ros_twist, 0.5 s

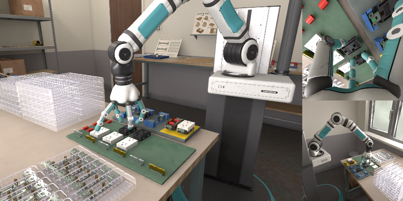R 492 -327 800, -9 2 -100, 17 99 0, 53, tips 0 -35 147, 112 -37 129, 20 28 147, -20 28 147, -111 -36 130. Base. Camera 1071 61 1103, -85 -43 -30, -45 89 0

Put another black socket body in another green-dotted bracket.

twist: {linear: {x: 0.000, y: 0.001, z: -0.048}, angular: {x: 0.00, y: 0.00, z: 0.00}}
gripper: {position: 0.054}
thumb: {thumb_x: 0.000, thumb_y: 0.000, thumb_z: 0.000}
index: {index_x: 0.000, index_y: 0.000, index_z: 0.000}
middle: {middle_x: 0.000, middle_y: 0.000, middle_z: 0.000}
ring: {ring_x: 0.000, ring_y: 0.000, ring_z: 0.000}
little: {little_x: 0.000, little_y: 0.000, little_z: 0.000}
cmd_vel: {linear: {x: 0.000, y: 0.000}, angular: {z: 0.000}}
